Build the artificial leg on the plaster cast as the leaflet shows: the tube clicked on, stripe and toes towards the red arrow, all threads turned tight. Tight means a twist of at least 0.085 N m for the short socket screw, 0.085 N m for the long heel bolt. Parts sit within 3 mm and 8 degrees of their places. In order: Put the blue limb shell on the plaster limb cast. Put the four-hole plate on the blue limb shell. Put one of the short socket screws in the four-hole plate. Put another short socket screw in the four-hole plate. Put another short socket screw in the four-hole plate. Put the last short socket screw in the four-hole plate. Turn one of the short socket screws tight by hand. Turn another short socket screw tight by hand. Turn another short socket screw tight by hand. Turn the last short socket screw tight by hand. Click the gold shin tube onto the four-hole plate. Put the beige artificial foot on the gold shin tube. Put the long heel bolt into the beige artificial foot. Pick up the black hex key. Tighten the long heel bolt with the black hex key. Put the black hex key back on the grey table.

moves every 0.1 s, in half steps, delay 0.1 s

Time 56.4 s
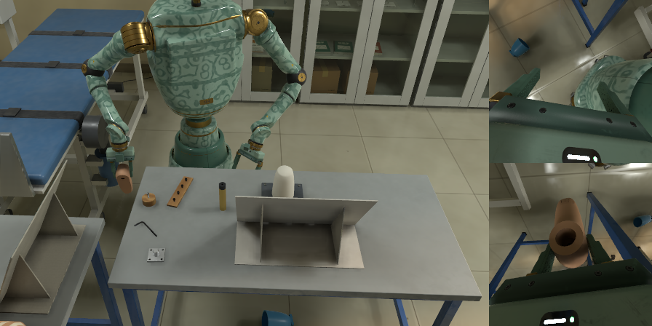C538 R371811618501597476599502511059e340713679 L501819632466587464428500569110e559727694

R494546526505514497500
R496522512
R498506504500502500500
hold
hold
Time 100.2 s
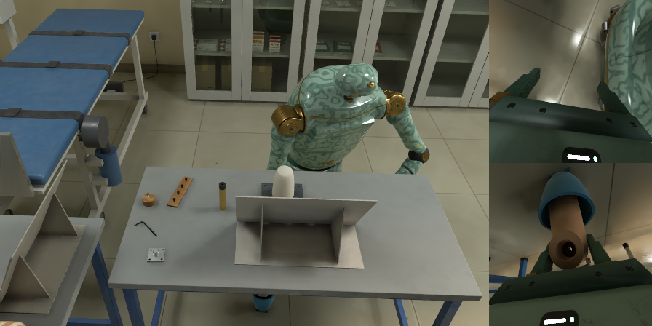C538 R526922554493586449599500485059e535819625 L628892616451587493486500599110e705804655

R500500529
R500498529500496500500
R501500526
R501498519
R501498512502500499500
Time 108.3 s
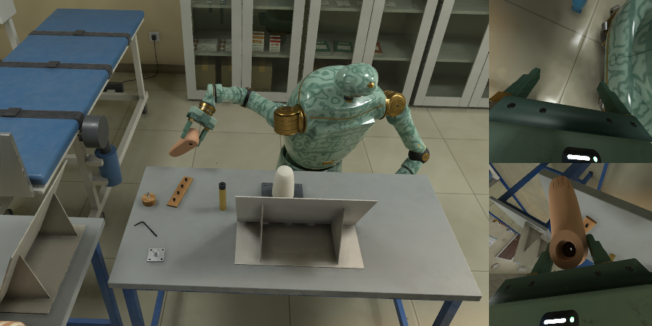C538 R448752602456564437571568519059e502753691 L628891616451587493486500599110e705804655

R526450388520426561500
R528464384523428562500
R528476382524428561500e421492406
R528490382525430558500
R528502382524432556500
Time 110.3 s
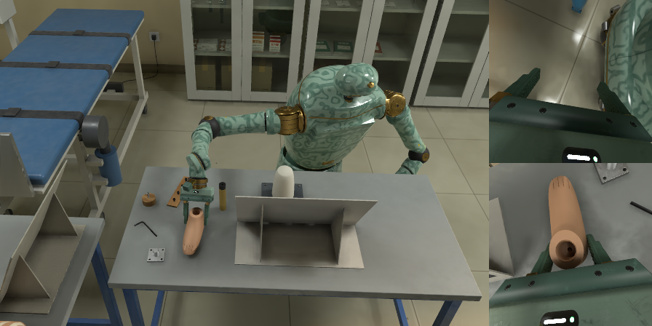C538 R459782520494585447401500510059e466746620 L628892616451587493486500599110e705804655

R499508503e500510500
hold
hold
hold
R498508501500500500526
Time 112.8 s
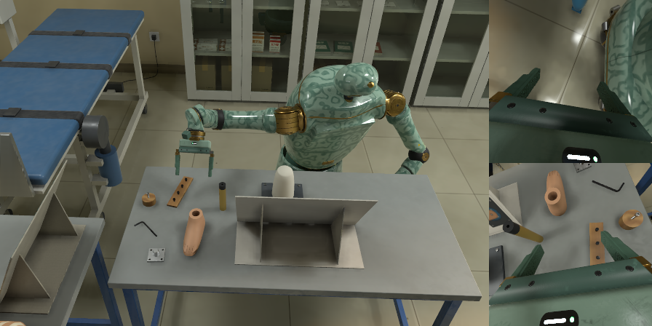C538 R455760563495578437400501509110e473758655 L628892616451587493486500599110e705804655

R507518616498502489500
R508526611500504486500
R508536608502506484500
R512548606505508479500
R515560601508510476500
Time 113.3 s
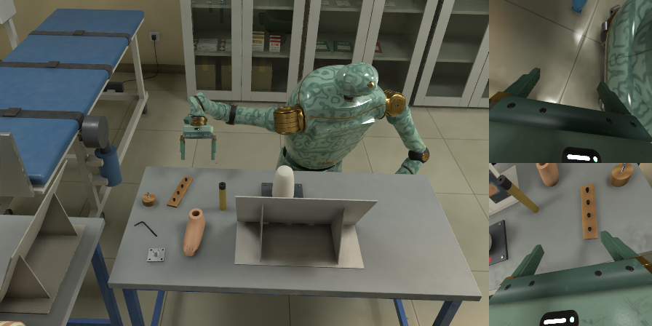C538 R457765592500576435401511513110e489766676 L628891616451587493486500599110e705804655

R519574596513512472500
R521584587516512470500
R523590576519514468500
R527594564524516467500
R530600552528518466500e531510513
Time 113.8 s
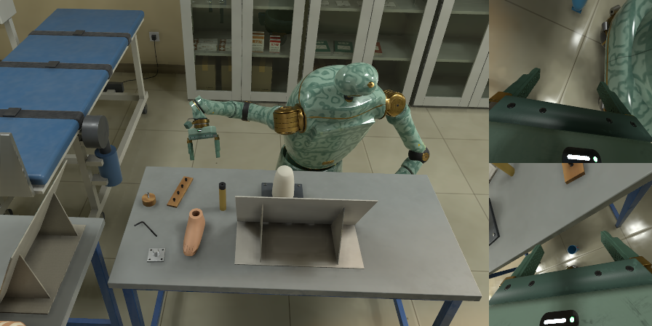C538 R462784616512581443409532526110e506769688 L628891616451587493486500599110e705804655

R533606545530520465500e523514506
R535610534532522466500e515508504
R538610527536524468500e509506503
R540608519536524471500e500514493
R542606512537524472500e498522489
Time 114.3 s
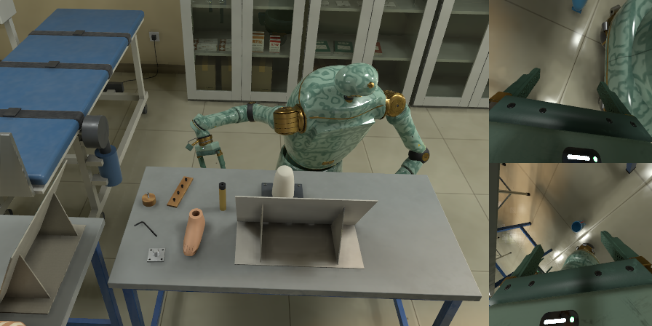C538 R471812627529588462429546553110e512771690 L628891616451587493486500599110e705804655

R544608504536524475500e495528482
R545608498537526480500e494534477
R549610493538526484500e499542474
R551608487535526488500e506550469
R551606482532524493500e511554466
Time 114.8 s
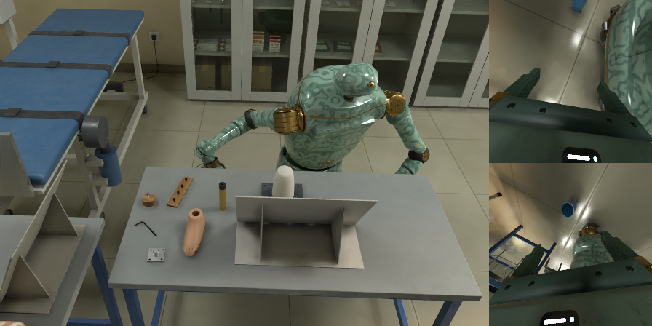C538 R483840628541590483454537581110e511780685 L628891616451587493486500599110e705804655

R551602480528522498500e520556465
R552600477525522505500e531560464
R551596475522520507500e540560463
R552596470517520510500e548560460
R554596468515518514500e557556459
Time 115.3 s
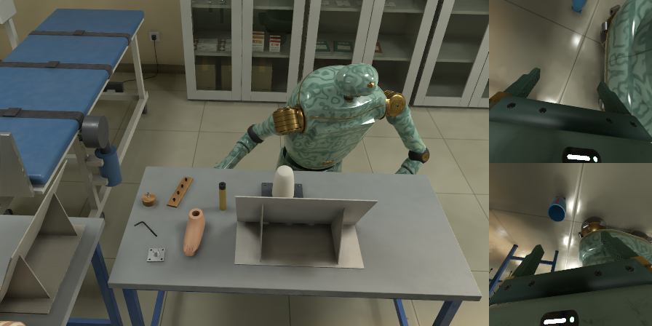C538 R496868622540592496474515595110e517795676 L628892616451587493486500599110e705804655

R556598465514518517500e565554456
R557596463511516519500e566548455
R559596462507516522500e557538459
R558594461506514523500e540528463
R558592461504512524500e532524461
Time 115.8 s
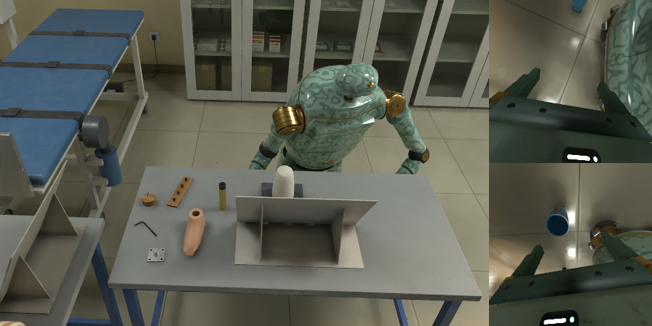C538 R511893613526596501488502599110e532808665 L628892616451587493486500599110e705804655

R555592460500512524500e525524459
R552592462498510526500
R545588467497510524500
R535570474498508518500
R523550484499506513500
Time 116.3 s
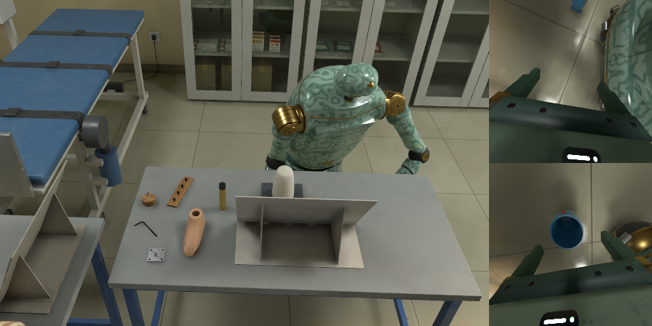C538 R525918603507600501498499600110e540815652 L628892616451587493486500599110e705804655

R510524493498502508500
hold
R498500501
R498500501
hold
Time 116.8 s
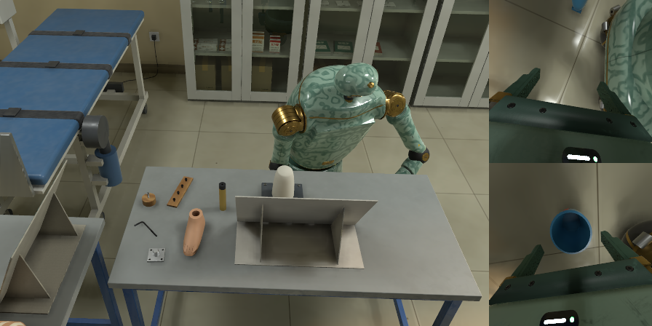C538 R528925601500600500500500600110e542816646 L628892616451587493486500599110e705804655

R500508500
R499518503500502500500
R498534501
R499544503
R498546501501502502500
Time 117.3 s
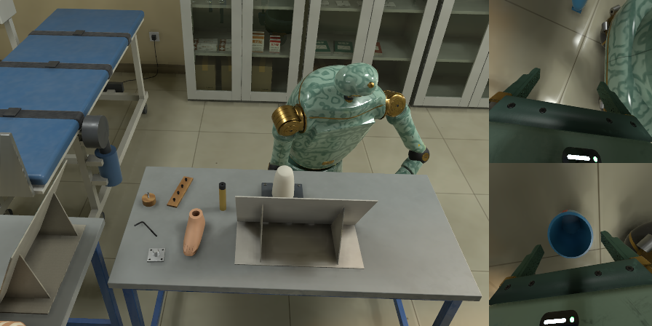C538 R528930601500600500501500600110e541817643 L628892616451587493486500599110e705804655

R499542503
R500538500
R500534500
R500524500
R498514501
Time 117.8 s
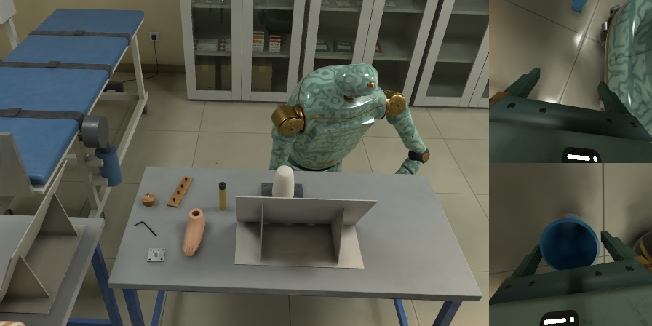C538 R528941601500600500502500600110e537819628 L628892616451587493486500599110e705804655

R497506499
hold
R500500500
hold
R500500500500500500460
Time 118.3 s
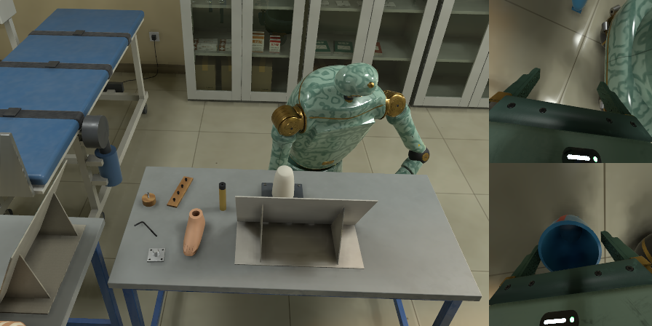C538 R528942601500600500502500600110e536819622 L628892616451587493486500599110e705804655

R500500500500500500460
R500498500500500500460
R500498500500500500490
R500498500500500500490
R500500500500500500490
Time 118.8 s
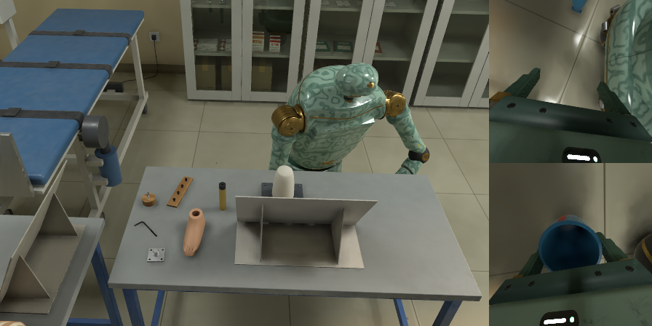C538 R528942601500600500502500600091e536819622 L628892616451587493486500599110e705804655

hold
hold
hold
hold
R500492500 L508496504501494497475
R500484500 L520492508504486495500
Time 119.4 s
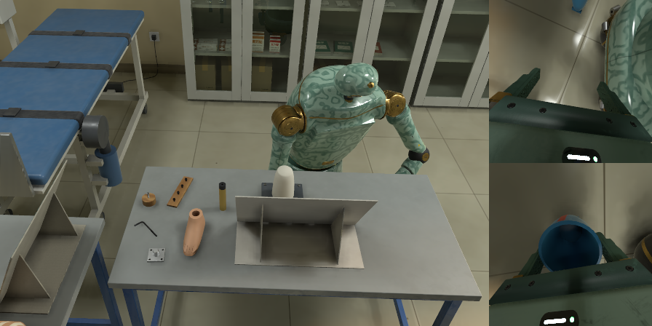C538 R528942601500600500502500600091e536819621 L628891616451587493486500599105e705804655

R501472502 L539486512506476491500
R498460501 L553480514508466487500
R490446507503500498500e512494571 L566474518514460481500
R477438513508502494500e508490565 L571470522520458479500
R460428523512506489500e494488559 L573468525524460479500
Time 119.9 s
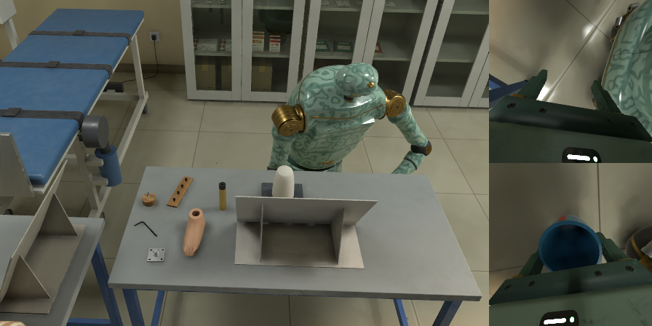C538 R526932602501600502502498600091e539818637 L641886620464593489460495591085e709801664

R449418528514508488500e484488552 L572466528525466480500
R441412528515508487500e479486543 L571464527522472483500
R440412526514508488500e478488535 L567464524517478486500
R442412525510512486500 L564464519507480488500
R444408524506514484500 L564462512494480492500
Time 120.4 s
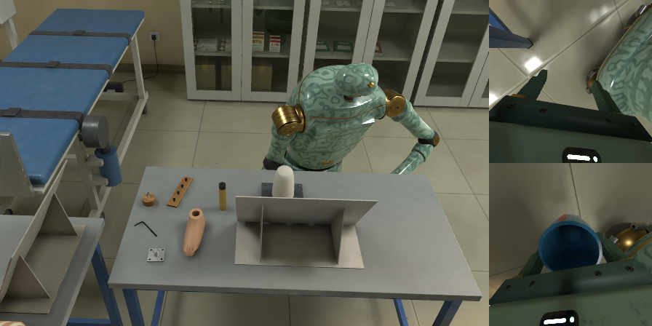C538 R513910609511598514509485598091e536815650 L659877626480598498435488576085e718793670

R445402525502518484500 L565462507485478496500
R445400525494520485500e477480537 L564464502476476497500
R448402523487524485500 L559466498474474498500
R450402522481526486500 L554468497476476500500
R450400519475530488500 L541476496478482500500
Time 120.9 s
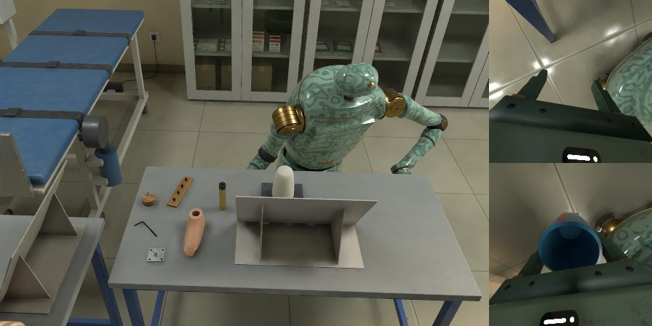C538 R499885615525596506524487596091e530810660 L675868627486597479420502561085e726777680

R450396519468532488500e491464554 L525482498486490500500
R450396519466532489500e498462554 L512490499493496500500
R453396520467532494500e502460552
R453396520469532497500e502458549
R454398521473530499500e498448554
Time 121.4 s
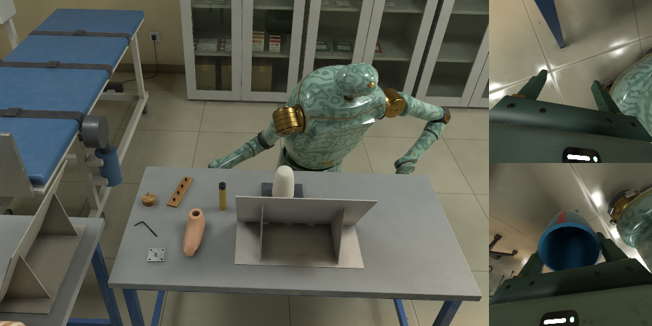C538 R486858620529592473550510586091e528800675 L680865627488594469417507555085e729770684

R454400521478528503500e492440556
R452400523483526504500
R455400523490522507500
R455402523494520509500
R454404521498518511500e486452526
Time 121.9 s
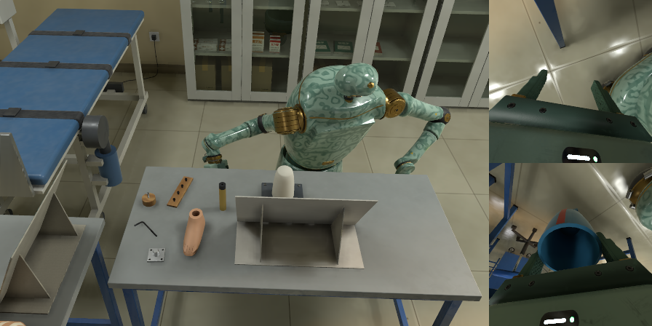C538 R475832626516588454566525571091e527785688 L680865627488594469417507555085e729770684

R453406520502516511500
R453406520505514511500
R456410518507512510500
R466430514506510508500
R477454509504506507500e487474506
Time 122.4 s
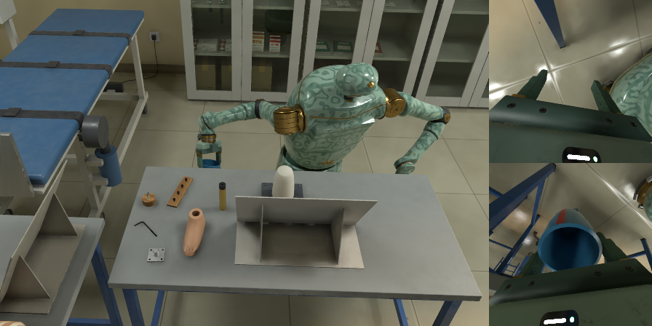C538 R463809631501590457573529563091e521770695 L680865627488594469417507555085e729770684

R488478503e493492500
R496492501
hold
hold
R501498502
R501494502e500482507 L500494500
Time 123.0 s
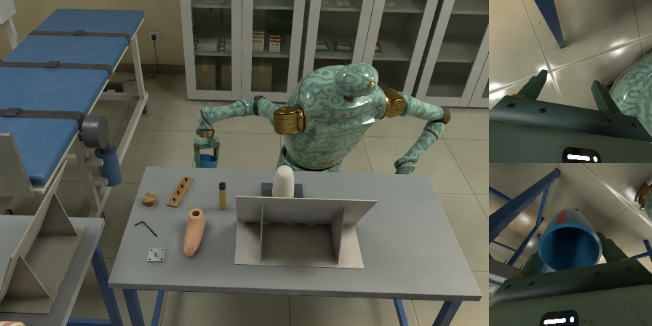C538 R461805631499591458573529562091e519766696 L680865627488594469417507555085e729770684

R499484503e496458515 L502482499e495488511
R499472503e490440521 L502470499497500499500e491478516
R499462503497500499500e488430525 L500460500e491470518
R498452501e485424525 L500452500e492462517
R498446501e482422524 L500446500e494458516
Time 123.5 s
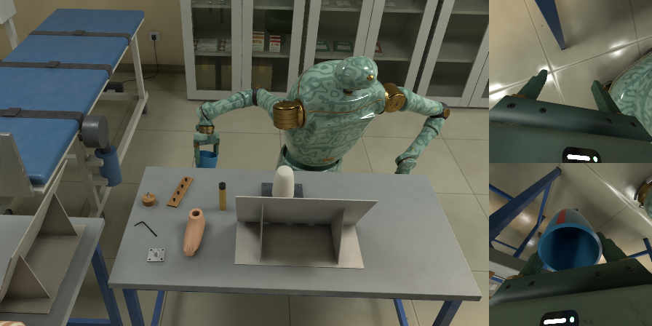C538 R461798631499590457573530561091e517755700 L680858626488594468417508555085e728766686

R500448500e483430521 L500448500e495460513
R501454502e486442519 L498456501e493466512
R501458502e487448516 L500460500e492468510
R500458500e485450517 L502460499e492466510
R500456500e482448517 L500456500e492464510
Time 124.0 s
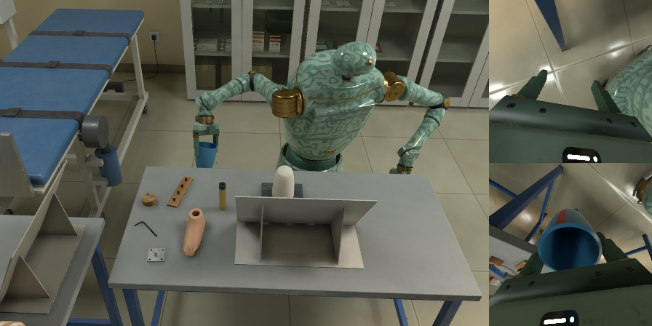C538 R461786631499590457573530561091e513738705 L680846626488594468417508555085e726756690

R500454500e482444517 L498454501e493464512
R499460503e484450516 L500460500e492468510
R501460502e484450516 L500462500e492468510
R500456500e484448516 L500458500e492464510
R500456500e483448514 L499458503e492464510
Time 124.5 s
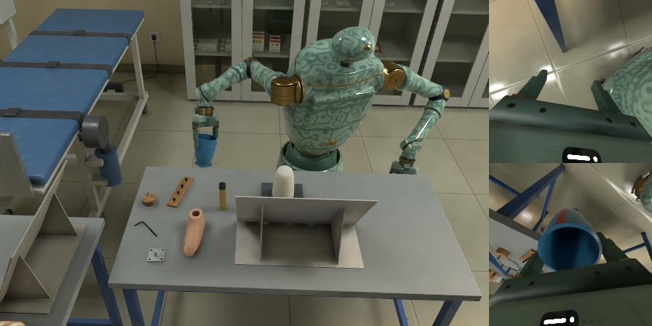C538 R461775631499590457573530561091e509724709 L680835626488594468417508555085e724747693

R500458500e483454514 L501460502e492466510
R500458500e485460513 L498460501e491466508
R500456500e485466513 L498458501e491464508
R501454502e486468512 L499456503e491462508
R500452500e486468512 L501454502e492462510
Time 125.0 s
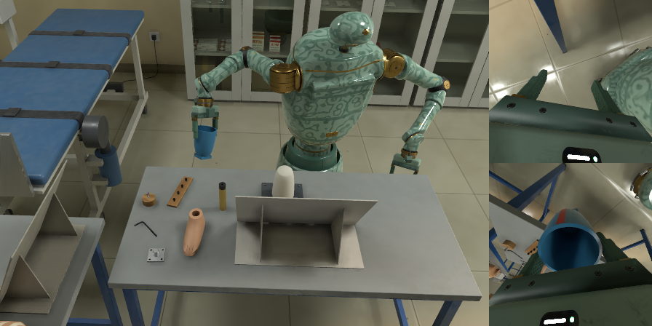C538 R461764631499590457573530561091e504713712 L680824626488594468417508555085e722737695

R500456500e485472510 L500458500e493464507
R500462500500500500500e486476507 L498466501e490468507
R500470500e487482506 L498474501503500501500e487474506
R500480500501500502500e492492503 L499484503
Re497498499
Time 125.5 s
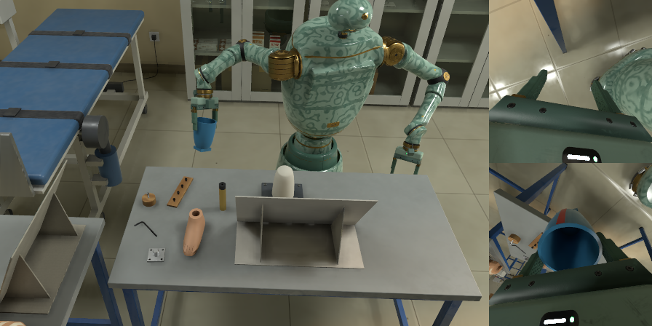C538 R461755631499590457573530561091e501706715 L680815627488594469417507555085e720728697

R502498499
L502498499
hold
hold
R500490493503504498500e486494493 L499490498501496504500
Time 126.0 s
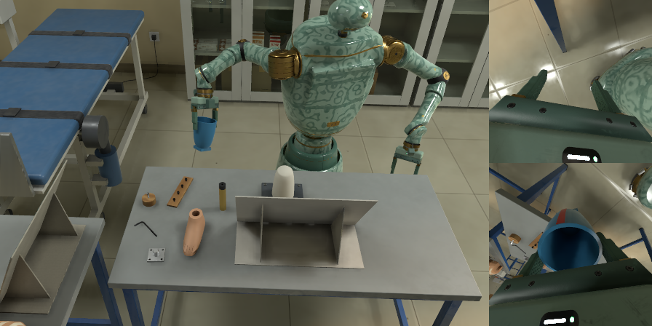C538 R461755631498591458573530561091e500706715 L680815627488594470417507555085e719728697

R499480484507508496500e474496486 L496480498503490508500
R497464468512516492500e451494470 L493464497506484515500
R500450454515522487500e432488457 L491452497509478523500
R504438439519530482500e413484436 L493438493513472530500
R512434432520534479500e408484418 L490430490514466534500
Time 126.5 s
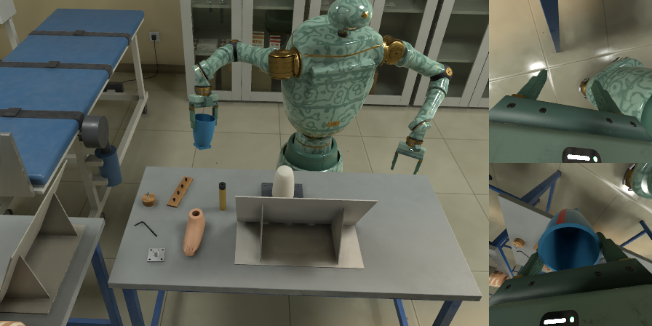C538 R461747624500594467583519553091e491704709 L679807626480594472410493543085e722724697

R523434424520538477500e409488402 L488424489516462538500
R535436423521542474500e417486392 L488420486516460538500
R546442422519546468500e431484395 L488416482515458540500
R556448423517548464500e445484402 L489416476514458541500
R566456423512548461500e460494413 L485416471513460540500
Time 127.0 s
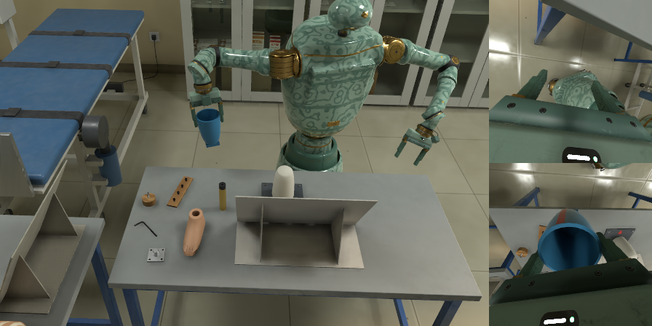C538 R469731604514598483598489519091e469699685 L676786622459587473409459506085e726712698

R576462427508550456500e473510421 L485418467510464537500
R582468432505548451500e485536435 L482424464506468534500
R584472435502546450500e495556443 L483428461504474531500e503492498
R586478442497540449500e504562459 L480432460500480529500
R583482448492536450500e510556479 L478434457498486526500
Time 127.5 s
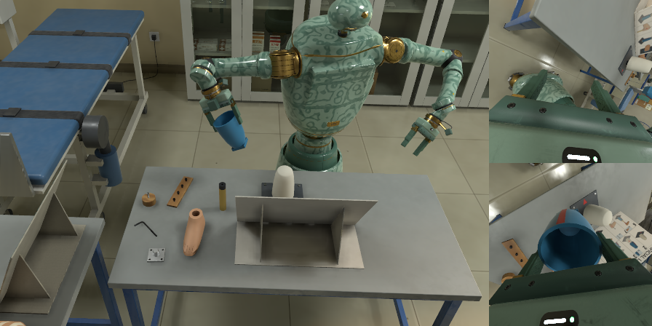C538 R489723586543587476585452477091e462704665 L672767613443574464428434478085e728706697

R579486456489530452500e514554493 L474436455494492523500
R575488461487524453500e519558499 L473436453491498526500
R571490466485518452500e526566502 L469438451489504527500
R572490470483514454500 L465438452489508527500
R573490472482510456500 L462438451487510528500
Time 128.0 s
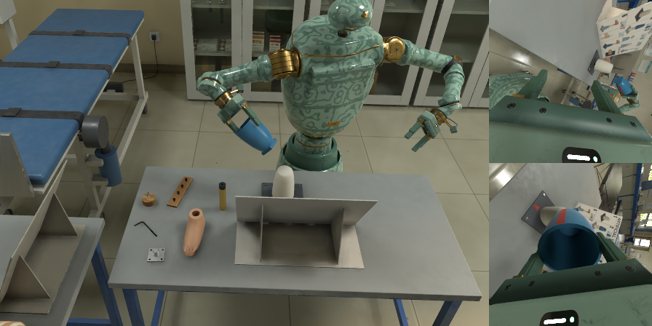C538 R510721575568560457551420468091e466718662 L664750600429557458446418480085e727711692

R574490474481506457500 L459438450489510530500
R578492476478500457500 L457440452490512531500
R582492478478496457500 L456440453491512533500
R589492481477490460500e559578472 L454442454491510533500
R595492484478484464500e561576461 L454444457493510532500
